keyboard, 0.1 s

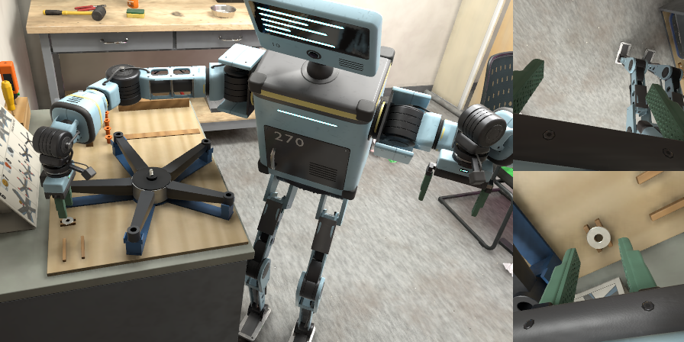R -436 861 968, 0 100 0, 5 0 -100, 42. L 513 655 848, 0 100 0, -93 0 37, 110. Base. Camera 930, 5 58 81, 100 -9 0

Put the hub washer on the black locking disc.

R> f9
